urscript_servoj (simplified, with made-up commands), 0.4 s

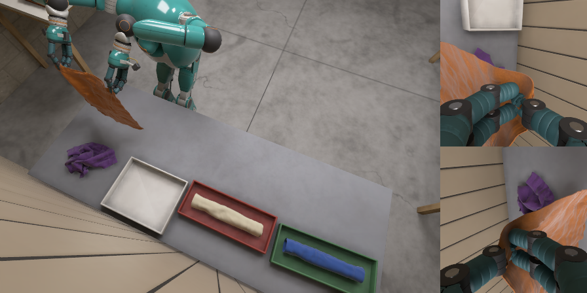R joints 132 66 -69 106 -99 83 70, 577 -96 386, 69 13 -71, -72 2 -70, 0, tips 0 -5 146, 12 3 147, -12 5 147. L joints 139 76 -80 107 -96 78 63, 585 169 392, 71 -7 -70, 71 0 71, 0, tips 0 5 146, 12 -3 147, -12 -3 148. Torso joints 411. Base. Camera 940 769 1116, -39 -15 -91, -42 91 2
right: servoj([2.3081, 1.1440, -1.2039, 1.8443, -1.7356, 1.4483, 1.2287])
right: rq_move(255)
right: set_thumb([0.000, -0.005, 0.146])
right: set_index([0.012, 0.003, 0.147])
right: set_middle([-0.012, 0.005, 0.147])
left: servoj([2.4316, 1.3198, -1.4040, 1.8655, -1.6692, 1.3532, 1.1016])
left: rq_move(255)
left: set_thumb([0.000, 0.005, 0.146])
left: set_index([0.012, -0.003, 0.147])
left: set_middle([-0.012, -0.003, 0.148])
set_torso([0.411])
set_base([0.000, 0.000, 0.0000])

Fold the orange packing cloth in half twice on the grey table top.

right: servoj([2.3306, 1.1400, -1.2116, 1.8347, -1.7539, 1.4815, 1.2114])
right: set_thumb([0.000, 0.010, 0.139])
right: set_index([0.012, -0.009, 0.141])
right: set_middle([-0.012, -0.007, 0.142])
left: servoj([2.4173, 1.3257, -1.3969, 1.8692, -1.6588, 1.3287, 1.0843])
left: set_thumb([0.000, -0.009, 0.139])
left: set_index([0.012, 0.009, 0.141])
left: set_middle([-0.012, 0.010, 0.141])
